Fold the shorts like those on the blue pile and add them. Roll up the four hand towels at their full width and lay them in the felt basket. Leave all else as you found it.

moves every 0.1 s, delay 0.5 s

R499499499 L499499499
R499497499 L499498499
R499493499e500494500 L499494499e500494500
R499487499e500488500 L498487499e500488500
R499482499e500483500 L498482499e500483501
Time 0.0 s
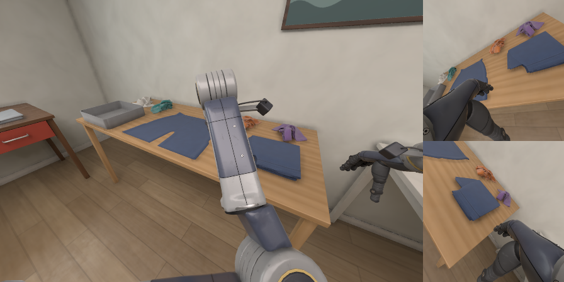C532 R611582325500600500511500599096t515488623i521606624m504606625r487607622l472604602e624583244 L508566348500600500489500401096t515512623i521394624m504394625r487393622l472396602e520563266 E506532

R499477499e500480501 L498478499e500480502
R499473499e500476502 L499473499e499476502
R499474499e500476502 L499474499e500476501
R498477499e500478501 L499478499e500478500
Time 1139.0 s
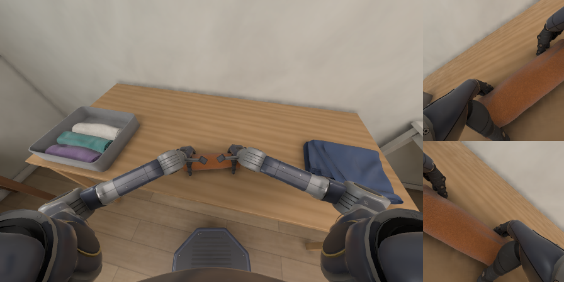C551 R524651340491600501494499600096t515488623i521603625m503606626r487607621l472604602e601603278 L475651338509600501496501400096t515512623i521395624m504394625r488393622l472396602e399607275 E500552

Rt500499500i501504499r500501500l500501500 Lt500494501i500503501m500502500r500502500l500502501
Rt500504501i500503499m500499500r500499500l500499501 Lt500491501i500505501m500503500
Rt500507501i500499500m500498500r500499500 Lt500489501m500504500
R500499499t500500499i500499500m500496500 Lt500487501i499507501m500504500r500502500l500501500
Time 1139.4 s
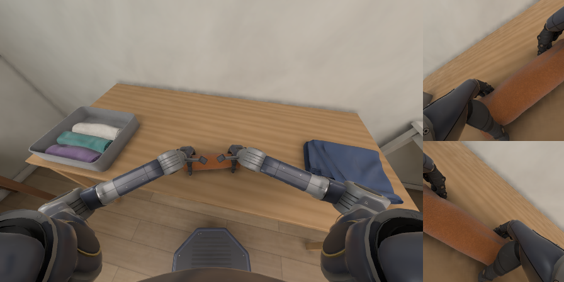C551 R524651340491600500494499600090t515494625i521598627m504602626r487601621l472600604e601603278 L475651338509600501496501400095t515508624i521399626m504398625r488399622l472399604e399607275 E500552

Rt500498499i500500499 Lt500490500i500506500m500504500r500503500l500502501
Lt500494500m500503500
Lt500499499i500502499r500503500l500502501
Lt500504499i500499499m500502500r500504500l500503501
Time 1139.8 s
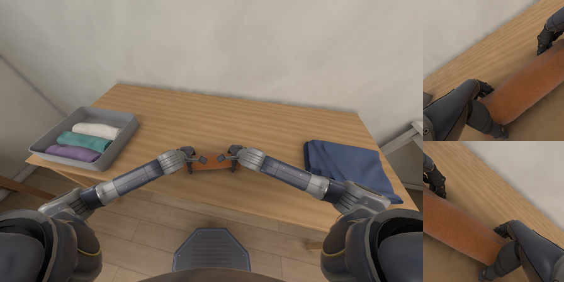C551 R524651340491600500494499600090t515496625i521600626m504601626r487600621l472600604e601603278 L475651338509600501496501400087t515503626i521401626m504399625r488403622l472403606e399607275 E500552

Rt500502500i500505498m500497500r500497500l500501499 Lt500505499l500503501
Rt500505501i500506499m500499500r500498500l500502499 Li500500499m500502500r500504500l500504501
Rt500502500m500498500r500498500l501500500 L500499499t500503499m500502500r500504500
R500499499i500503499l500497502 Lt500503499l500503501
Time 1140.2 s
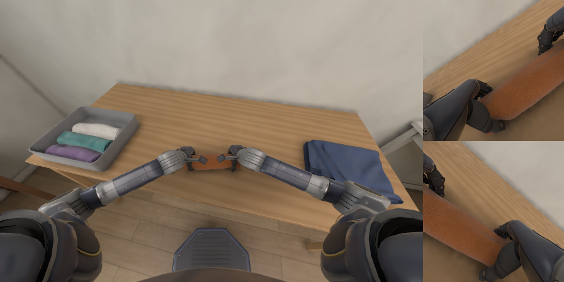C551 R524651340491600500494499600085t515497624i521595627m504598626r487598621l472598605e601603278 L475651338509600501496501400065t515488626i521411627m504405625r488406622l472405607e399607275 E500552

Ri500498499l500499500 Lm500502500r499503500l500502501
Ri500497500l500498501 Lt500501500i500501500m500502500r499503500l500503501
Ri500497500l500499501
Rt500502500i500501500r500496500l500497501 Lr500502500
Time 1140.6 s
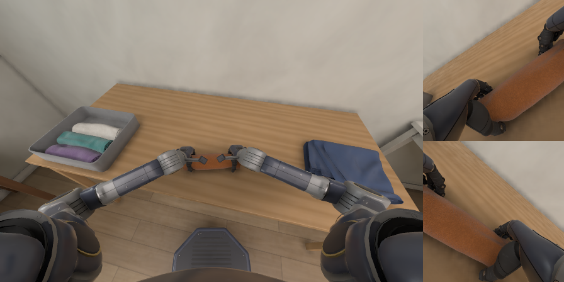C551 R524651340491600500494499600083t515498625i521597627m504596626r487596621l472599605e601603278 L475651338509600501496501400069t515492625i521410626m504407625r488410622l472409608e399607275 E500552

Rt501508501i500498501m500498500l500497501 Lm500501500
Rt500503500i500497500m500497500r500498500l500499501 Lt500501500i500499500r500499500l500498499
R500499499501500500500t500501500 Lt500503500i500498500m500499500r500495500l500495499
Ri500499499 Lt500504500i500497500m500498500r500492500l500493498
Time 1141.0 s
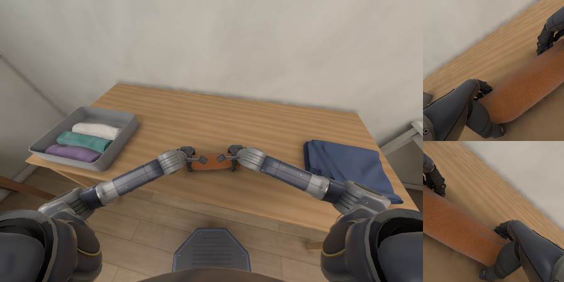C551 R524651340491600500494499600083t515499624i521597626m504595626r487596621l472596606e601603278 L475651338509600501496501400070t515495625i521411625m504409625r487414622l472412609e399607275 E500552

Ri501498500
Rt500504500i501500500m500499500r500497500l500498501
Rt500511501i500497501m500497500r500496500
Rt501515500i500495501m500496500
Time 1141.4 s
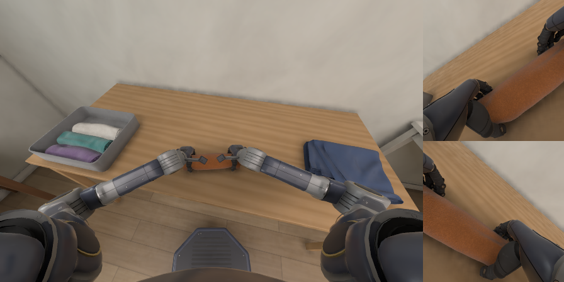C551 R524651340491600500494499600076t515504625i521596626m504594626r488592621l472594607e601603278 L475651338509600501496501400069t515495625i521411625m504410625r487415622l472413610e399607275 E500552

Rt501514499i499493500m500495499r500497500l500499500 Lt500498500i500502500m500502500r500503500l500502501
Rt501512499i500493500m500495500r500497500l500498501 L500499499m500501500r500506500l500505501
Rt500507499i500493499m500493500r500494500l500494500 Lt501490501i500506501m500503500r500506500
Rt500503499i500495499m500493500r500492500l500492500 Lt501484500i500509500m500505500r500505500l500504501
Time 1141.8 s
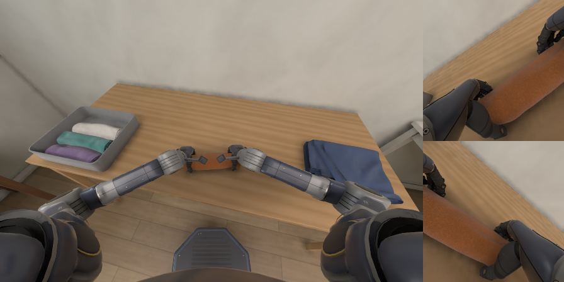C551 R524651340491600501494498600075t515503625i521593626m504593626r488593621l473592608e601603278 L475651338509600501496501400075t515498625i521408625m504408625r487408622l472407608e399607275 E500552

Rt499500499r500493500l499495500 Lt501484500i500509500m500505500
Rt499496500i500499500m500499500r500497500l500499500 Lt500488499i500508500m500505500r500504500l500503500
Rt499492501i500501500r500501500l500502500 L500499499501500500500t500488497i500510499m500510499r500509500l500509500
R500499499t500490501m499502500r500504500l500503500 Lt500493498i500509499m500510499r500511500l500511500
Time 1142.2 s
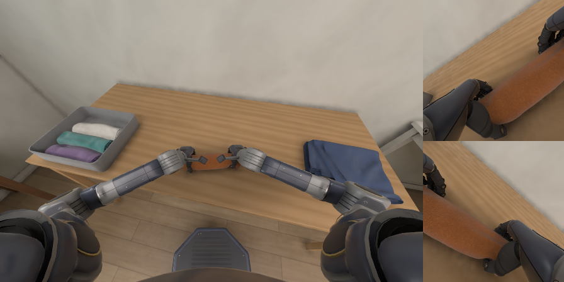C551 R524651340491600501494498600054t516519624i521587626m504587625r488588621l473590609e601603278 L475651338509600501496501400073t515497625i521410625m504409625r487410622l472409609e399607275 E500552

Rt500495500i500498500m499499500r500501500l500499500 L500499499t500497499r500510500l500507500
Rl500499500 Lt500503500i500501500m500502500r500503500
Rt500503500i500496500m500496500r500496500l500496500 Lt500506501i500498501r500498500l500498500
R500499499t500505500i500498500m500499500r500494500l500495500 Lt499508501i500496501m500498501r500495500l500496500
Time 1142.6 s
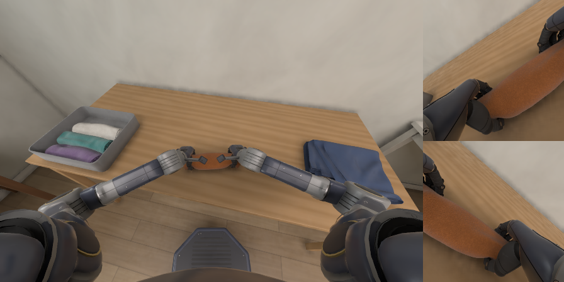C551 R524651340491600501494498600047t515520624i521582625m505581625r488581621l472583609e601603278 L475651338509600501496501400050t516482625i521419626m504414625r487415622l472413610e399607275 E500552

Rt500512499i500495499m500498499l500495500 Lt499504501i500499500m500501501r500499500l500499500
Rt501517497i500492499m500496499r500496500l500496500 L499499499
R500499499501500500500t501517497i500491499m500495499r500497500l500497500 Lt500499500
Rt501513498i500492500m500494500r500496500l500496500 L500499499i500501500
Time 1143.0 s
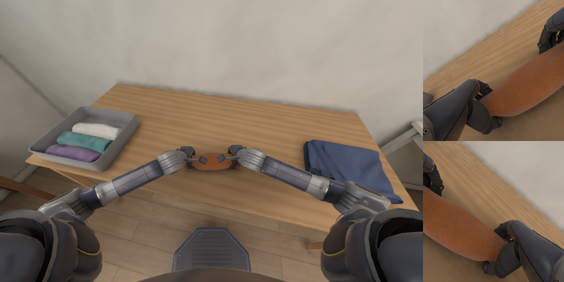C551 R524651340491600501494498600054t515512624i521582626m504582625r488583621l472584609e601603278 L475650338509600502496502400036t516476623i521426625m504424624r487426622l472423609e399607275 E500552

Rt500507499m500495500r500495500l500495500
Rt500501501r500494500l500495500
Rt499499501m500497500r500494500l500495500
Rt499498501i500498500
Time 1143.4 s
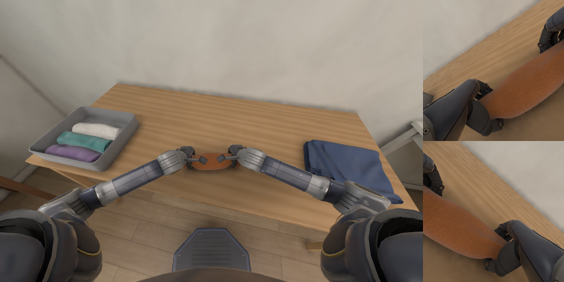C551 R524650340491600501494498600041t515522623i521577625m504579625r488577621l472578609e601603278 L475650338509600502496502400044t515483624i521424625m504424626r487423622l472421609e398607275 E500552

Rt499498501i500499500r500497500l500497500
Rr500497500
Rt499499500m500499501l500498500
hold
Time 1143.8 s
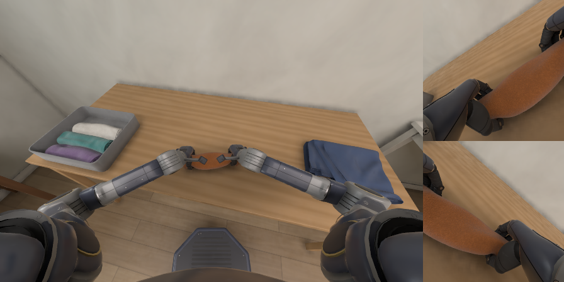C551 R524650340491600502494497600026t516531622i521571625m504573624r488572621l472573609e602603277 L475650338509600502496502400043t515482624i521425625m504424626r487424622l472422609e399607275 E500552

Rt499500500
R500493500 L500493500
R500485500 L500485500
R500479501m500499500r500499500 L500478501501500500500
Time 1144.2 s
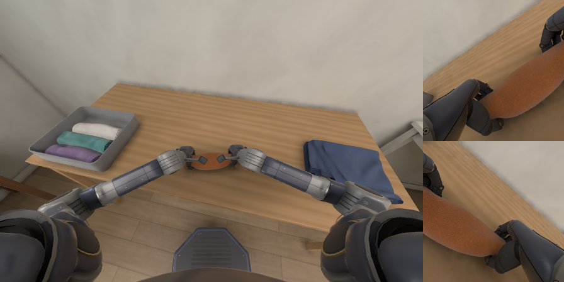C551 R524650340491600502494497600030t516526624i521571625m504571625r488567622l472569609e602603277 L475650338509600502496502400043t515482624i521425625m504424626r487424622l472422609e399607275 E500552

R501475502502500500500r500499500l500499500 L500475502503500500500
R500473502503500500500e502490507 L499474503504500500500e498491509
R500473502504500500500r500499500e502490508 L499474504503500500500e498489510
R499474504504500500500e501491508 L500475506503500500500e500491511
R500475506503500500500e500491509 L500475507503500500500e501492511
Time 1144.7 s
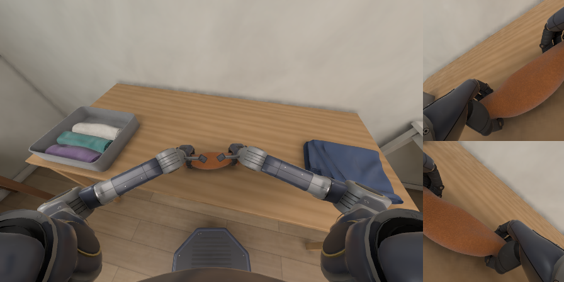C551 R524648340491600502494497600030t515526624i521571625m504571625r488566622l472568609e602602278 L475648338509600502496502400043t515482624i521425625m504424626r487424622l472422609e398607276 E500552

R500475507503500500500e500491510 L501475507503500500500e501491512
R500475507503501501500e500490510 L500475508503499500500e501490512
R500475506503501501500 L500475508503499500500e501490512
R500475506503500500500 L500476508503500500500e501490511
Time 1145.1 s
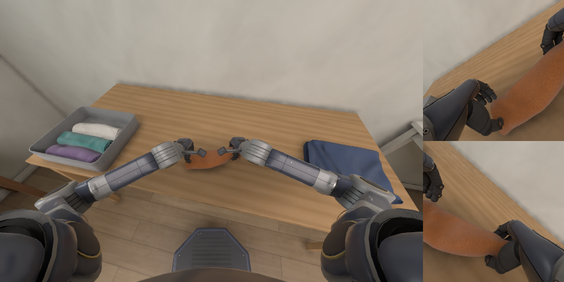C551 R524636341491599506494494600030t515526624i521570625m504570625r488565622l472567609e603599281 L475636340509599506496506400043t515482624i521425625m504424626r487424622l472422609e398603280 E500552

R499478508 L500478509e501490511
R499481510501500500500 L499481510501500500500e501489511
R500482510 L500482510
R500483510 L500483510
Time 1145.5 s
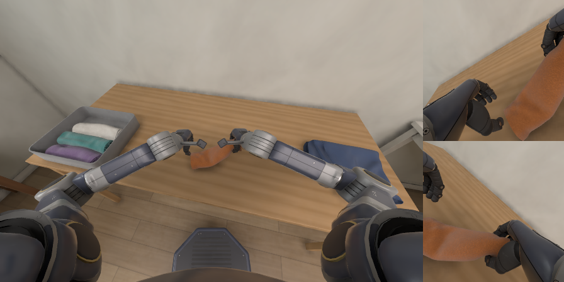C551 R524626345491599511495489599030t515526624i521570625m504570625r488565622l472567609e603595285 L475625344509599511497511401043t515482624i521425625m504425626r487424622l472422609e398599285 E500552

R500488507 L500488506
hold
hold
hold
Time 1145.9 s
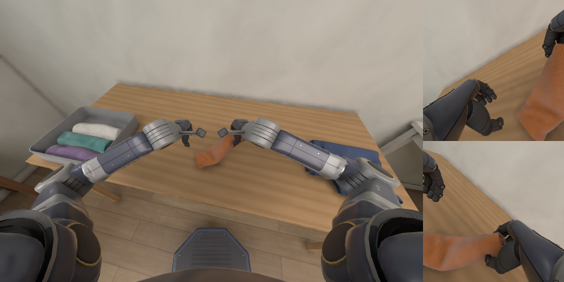C551 R524616349491599513495486599030t515526624i521570625m504570625r488565622l472567609e602590290 L475616348509599513497514401043t515482624i521425625m504425626r487424622l472422609e399595290 E500552

hold
R505505498 L504502499t500502500i500498500m500498500r500498500l500498500
R510511497 L507505498500499500500t500505500i500495500m500495500r500495500l500495500
R512513497499499500500 L509506497499499500500
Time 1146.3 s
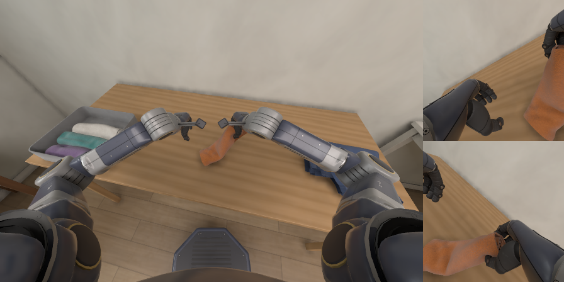C551 R524611352491599513495486599030t515526624i521570625m504570625r488565622l472567609e601587292 L475611351509599513497514401043t515482624i521425625m504425626r487424622l472422609e399592292 E500552

R512512498 L509505497
R512512498499499500500 L508505497
R511513497 L508505497499499500500t500503500i500497500m500497500r500497500l500497500
R512514496499499500500e508504485 L510506497t500505500i500495500m500495500r500495500l500495500
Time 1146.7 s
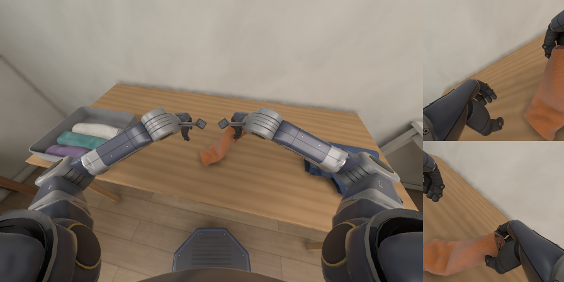C551 R524612352490599514495486599030t515526624i521570625m504570625r488565622l472567609e602588291 L475611351509599514497514401043t515482624i521425625m504424626r487424622l472422609e400592293 E500552

R513515496e509503484 L513507497499499500500
R514516496499499500500 L515508496499499500500l501498500
R514517496499498500500 L514508495499499500500t500503500i500497500m500497500r500497500l501498500e511501508
R512516496 L512508496499499500500t500506500i500494500m500495500r500495500l500496499e509500507
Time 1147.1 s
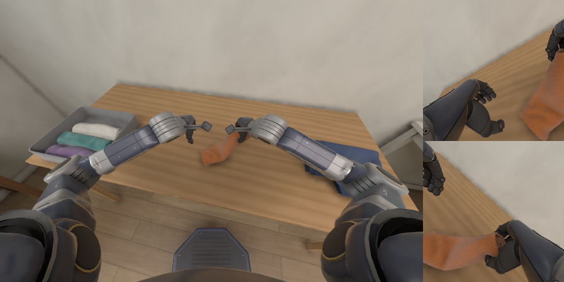C551 R530618351490599512494487599030t515526624i521570625m504570625r488565622l472567609e605591284 L479614350509599513498513401052t515486624i521420625m504420626r487419622l472417610e403593294 E500552

R510516496499499499500 L511508496499499500500
R510516496498499499500 L510508496499499500500l500497499
R510516496499499500500 L509508496499499500500t500503500i500497500m500497500r500497500l500497499
R508515497499499500500 L508507496499499500500t500505500i500495500m500494500r500494500l500495498
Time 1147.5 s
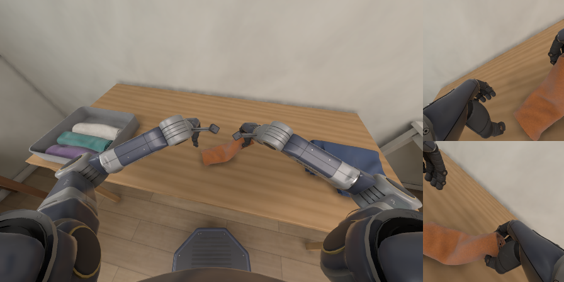C551 R535625350490599510492489599030t515526624i521570625m504570625r488565622l472567609e609593277 L485617349509599511499511401061t515491624i521415625m504415626r487414622l472412609e407595297 E500552

R507514497498499500500 L507507496498499500500
R506513498498499500500 L505508497498499500500
R506514499498498499500 L505509497498499499500t500504500i500497500m500497500r500497500l500497499
R505517502498498499500e501497501 L506512496498499499500t500505500i500496500m500496500r500496500l500497498
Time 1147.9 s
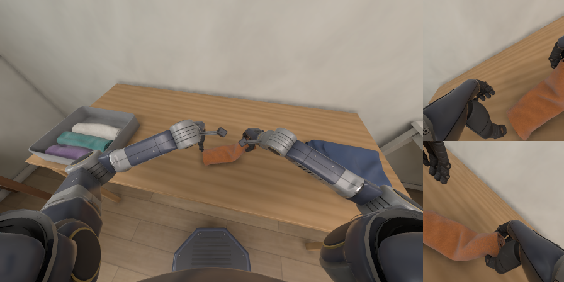C551 R540632348491599508490491599030t515526624i521570625m504570625r488565622l472567609e611596271 L490621348509599509501509400071t515496624i521410625m504410626r487410622l472408608e411595300 E500552

R505518505498498500500 L506514495498498500500
R503518507497499500500 L505515496498499500500t501504500i500496500m500495500r500495500l500496498
R501515507 L503513497498500500500
R499508504499499500500 L500507498
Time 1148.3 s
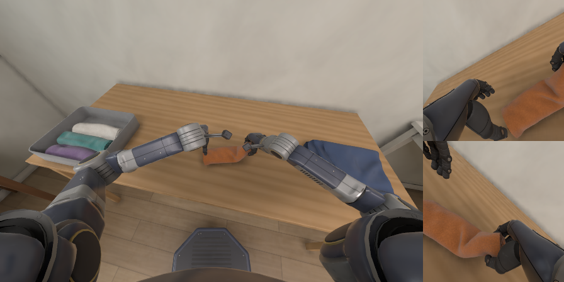C551 R544639347490599506488493599029t515526624i521570625m504570625r488565622l472567609e611597266 L493625347508599507502507400081t515501624i521405625m504405626r487404622l472404606e415597301 E500552

hold
R500499499
hold
hold
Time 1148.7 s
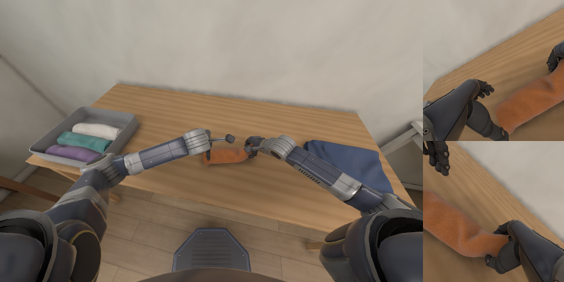C551 R546647349491600502486497599029t515526624i521570625m504570625r488565622l472567609e611597267 L496631345509600504504503400091t515507624i521400625m504401626r487400622l473403606e417600300 E500552

hold
R499500499501501499500t500499500r500501500l500501500 L502503501499501500500t500504499i500496499m500496500r500496500l500496498
R498501498501502500500t500497500i500501500m500501500r500504500l500504500 L504507502e502498503
Rt500491500i500507500m500507500r500511500l500512500 L503509501
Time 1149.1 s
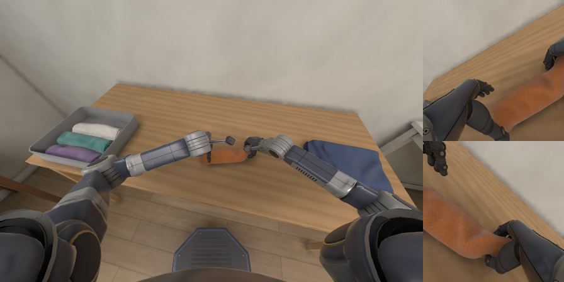C551 R546650351491600500485498599029t515526624i521570625m504570625r488565622l472567609e611597268 L496633345509600503504502400095t515508624i521399625m504398626r487397622l472400604e417601299 E500552

R500501499t500495500i500503500m500503500r500508500l501508500 L501509500500501500500
R500501499499500499500t501489500i500510500m500510500r500512500l501513500 L500509499
Rt500497500i500502500m500503500r500504500l500504500 L499508499
R499499498t500490500i500510500m500510500r500511500l500510500 L499508499
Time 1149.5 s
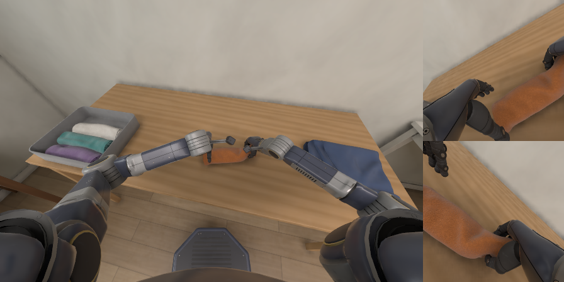C551 R546650351491600501486497599030t515525624i521570625m504570625r488566622l472567609e610598268 L497634345509600502503501400096t515510624i522396625m504396626r487395622l472398604e418601300 E500552

Rt500498500i500502500m500502500r500503500l500502500 L499509499
R500500498t500490500i500510500m500510500r500510500l501506500 L500509499
Rt500498500i500502500m500502500r500502500l500501500 L500508499
R499500499t500490500i500510500m500510500r500510500l500507498 L500508499
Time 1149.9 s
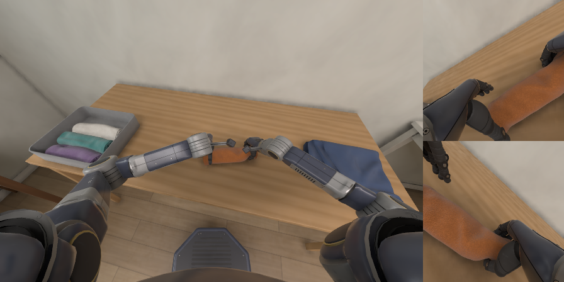C551 R546650350491600501486498599046t515516624i521578625m504577626r488577622l473580610e610598268 L497638345508600501502501400096t515512623i522395624m504394626r487393622l472396602e418601299 E500552

R499500499t500497500i500502500m500502500r500503500l500503499 L499509499
Rt500489500i500510500m500510500r500510500l500510496 L499509499
R500500498t500496500i500503500m500503500r500503500l499507498 L499508499
R500501498t500489500i500511500m500511500r500511500l499510496 L500508499e499500499
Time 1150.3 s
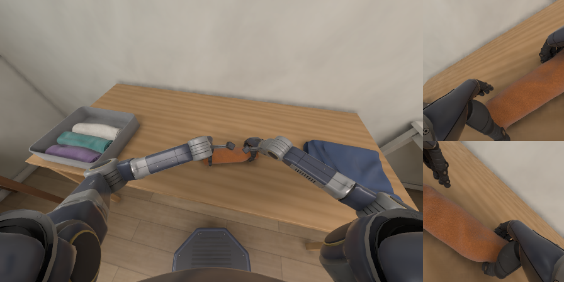C551 R546650350491600500487498599061t515509624i521585625m504585626r487586622l473587610e610598268 L497642345509600501503501400096t515512623i522395624m504394626r487393622l472396602e418603298 E500552

Rt500496500i500504500m500505500r500504500l499506497 L500508499
Rt501490498i500510498m500511499r500511499l500509496 L499508500
R499500498l500506497 L499508499
Ri500506499 L499505499
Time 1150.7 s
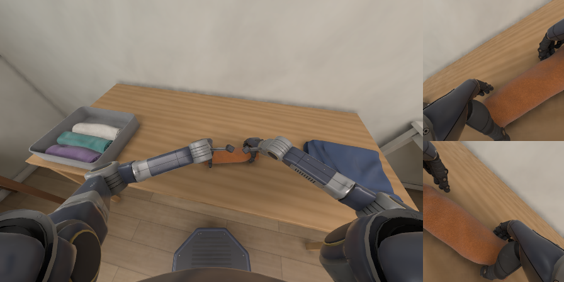C551 R546651350491600500487498599077t515501625i521593626m504593626r487594622l473592608e610598267 L497646345509600501502501400096t515512623i522395624m504394626r487393622l472396602e418605296 E500552

Rr500502500
Rt500499500
L500499499
hold
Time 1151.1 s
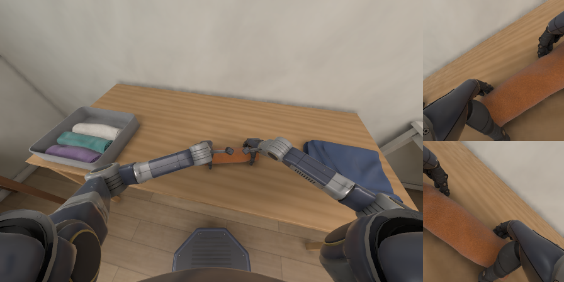C551 R546651350491600501487498599095t515492624i521602625m504602626r487603622l472601604e610599267 L497650346508600501503501400096t515512623i522395624m504394626r487393622l472396602e418605295 E500552

hold
hold
R499499500
hold
hold
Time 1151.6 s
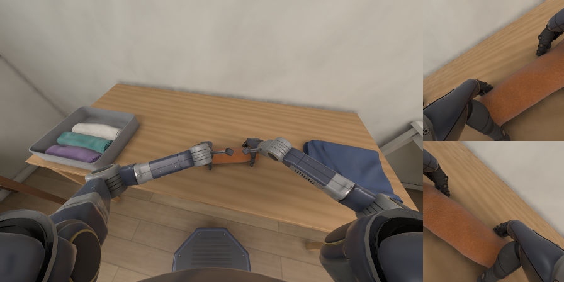C551 R546651349491600500487498599096t515488623i521606624m503606625r487607621l472604602e610599267 L497651345509600501503501400096t515512623i522395624m504394626r487393622l472396602e418606295 E500552

hold
Rt500502501i500497501m500498500r500497500l500499501 Lt500497501i499501501r501506500l500504502
Lt500491502i499504501m500502500
Rt500505501i500496501m501495500r500495500l500497502 Lt500496501i500504501m500504500r500504500
Rt500507502m500499501
Rt500511502i500496501m500498501 Lt499500500i500502501m500499500r500503500l499499500
Rt500501500i500499500m500499500 Lt499501500i500501500m500502500r500500499l499496498
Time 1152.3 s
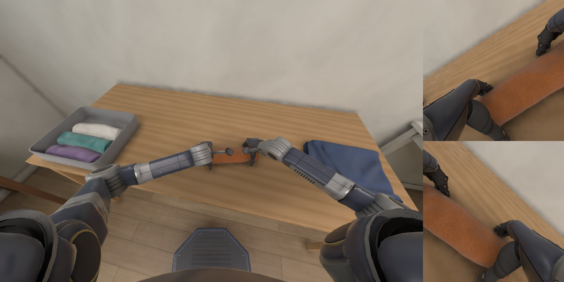C551 R546651350491600500487498599096t515488623i521606624m503606625r487607621l472604602e610599267 L497651345509600501503501400096t515512623i522395624m504394626r487394622l472396602e418606295 E500552

Rt500499500m500500499r500495500l500497502 Lt500498500i500503500m500504500r500502500l499499499
Rt500502501i500497501m500498500l500496502 Lt500498500i500502500m500504500r500501500
Rt499500500i499500500m500499500r500495500 Lm500503500l501500500
Rt500507501i500497501m500497501 Li500496498l500500501
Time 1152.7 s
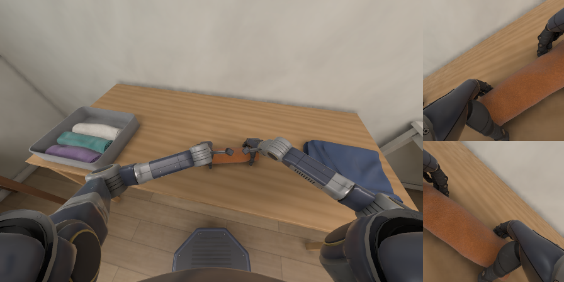C551 R546651350491600500487498599093t515494625i521601625m504603625r487602621l472601604e610599267 L497651345509600501503501400094t515507624i521399625m504398626r487399622l473403606e418606295 E500552

Rt500512501i500494501m500496500 Li500496498
Rt501516501i500492501m500496500 Lt500501500i500494498m500499500r500501500
Rm500497500 Lt500496501m500501500r500502500l500501501
Rt500489498i500506498m501500500 Lt500500499r500500499l500498499
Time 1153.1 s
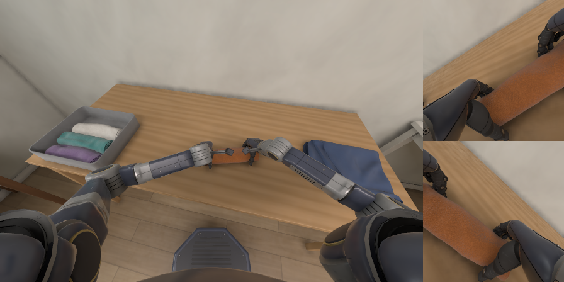C551 R546651350491600500487498599089t515496626i521599626m504601625r487597621l472598606e610599267 L497651345509600501503501400087t515505625i521405627m504401626r487401622l472402605e418606295 E500552

Rt500491499i500505499m500498500r500497500l500497501 Lt500500499i500497499m500501500r500499500
Rt500493499i500503499r500496500 Lt500502499r500499500
Rt500493499i500502500m500502500r500503500l500503499
Rl500504498 Li500496498
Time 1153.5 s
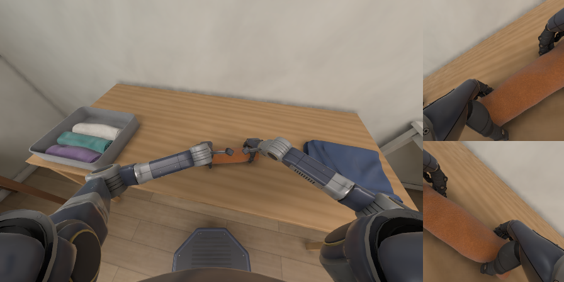C551 R546651350491600500487498599073t515507627i521593627m504597625r487596621l472596606e610599267 L497651345509600501503501400087t515505625i521405627m504402626r487401622l472403606e418606295 E500552

Rt500496499i500502500m500499500r500499500l500499500 L499499499t500497500m500502499r500503500l500502501
Rt500506500i500497500m500496500r500495500l500496502 Lt500496501i500492498m500500499
Rt500499500i500500499m499500500r500497500l500499501 Lt500490501i500496499m500501500l500502501
Rt500506501i500497500m500499500r500498500l500499501 Lt500499500i501497498m500501500
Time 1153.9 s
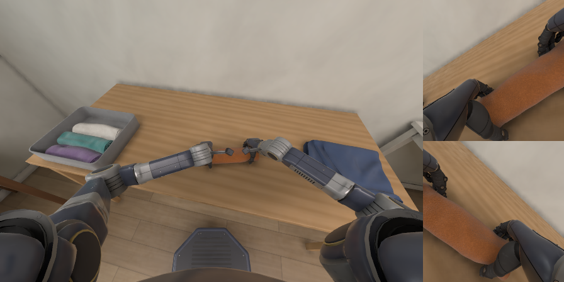C551 R546651350491600500487498599078t515503626i521596626m504595625r488593621l472594607e610599267 L497651345509600501503501400086t515504624i521405627m504402626r487401621l472401605e418606295 E500552

Rt500497500i500499500m500501500r500503500l500502499 L500499499
Rt500499499i500499500 Li500502499
Lt500499500i500499500m500501500r500503500l500502501
Lt500501500i500503500r500500501l500501500
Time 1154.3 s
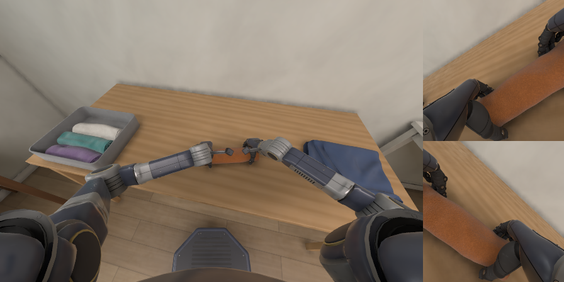C551 R546651350491600500487498599080t515501625i521596626m504595625r488593622l472594607e610599267 L497651345509600501503501400084t515502624i521402627m504403625r488404621l472403606e418606295 E500552

Rt499500500r500495500l500498501 Lt500498500i500502500r500505500l500504502
Rt500506501i500497500m500498500 Lt500494500i500505500m500502500
Rt500503500m500497500r500498500l500501500 Lt500499500m500503500r500501500l500499500
Rt500505500i500499500m500499500r500499500l500499500 Lt500496500i500503500r500503500l500502501
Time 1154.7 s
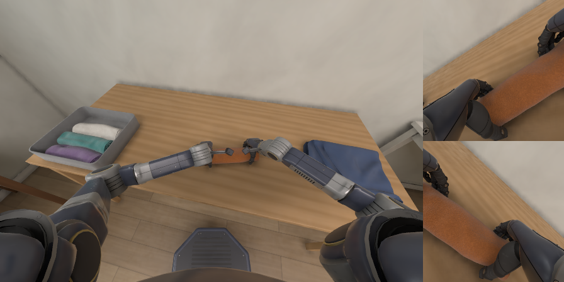C551 R546651350491600500487498599081t515499625i521595626m504595625r487595622l472594607e610599267 L497651345509600501503501400083t515501624i521402625m504404625r488404621l472403606e418606295 E500552

Rt500510500i500495501m500497500r500498500 Lt500502500m500501500r500498500l500498499
Rt500516500i500492501m500496500r500497500l500498501
Rt501516500i500491501m500494500r500497500l499500500 Lt500498500i500501500m500501500r500503500l500502501
R500498499t501512499i500492499m500494499r500495500l499499500 Lt500490500i500505500m500503500r500505500
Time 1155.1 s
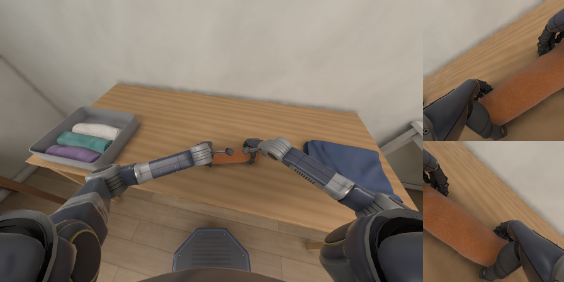C551 R546651350491600500487498599078t515501625i521594626m504595625r487591622l472592608e610599267 L497651345509600501503501400077t515497624i521405625m504406625r488409622l472408608e418606295 E500552

Rt500505499i500494499m500494499r500493500l500494500 Lt501483500i500508501m500505500
R499499499i500495499m500494500r500491500l500492500 Lt501483499i500509500m500506500r500503500l500502500
Ri500496499m500494500r500492500 Li500508500m500506500r500505500l500505500
Rt500497500i500499500m500497500r500497500l500498500 L499499499t500495499m500506500r500507500l500507500
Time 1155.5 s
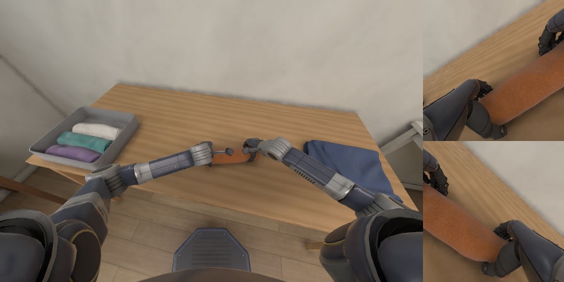C551 R546651350491600500487498599065t515510625i521589626m504592625r488590622l473589609e610599267 L497651345509600501503501400075t515498624i521407625m504407625r488408622l473408608e418606295 E500552

Rt500491500i500504500m500502500r500504500l500505500 Lt499499500i500505500m500506500r500509500l500508500
Rt500487500i500507500m500506500r500509500l500507500 Lt499501500m500505500r500507500l500506500
Ri500506500l501505500 Lr500506500l500505500
Lm500503500r500504500
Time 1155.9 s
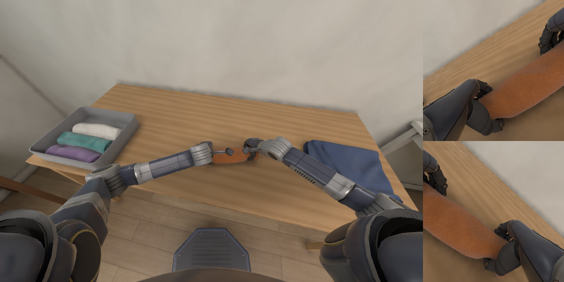C551 R546651350491600501487498599047t516520624i521581625m504583625r488581622l473582609e610599267 L497651345509600501503501400053t516482624i521415626m504413625r488413622l473412609e418606295 E500552

R500499499l500502500 Lt500501500r500503500l500503500
hold
Rt500503500r500497500l499498500
Rt500507500i500497500m500499500r500494500l500494500 Lt500502501i500499500m500499500r500498500l500498500
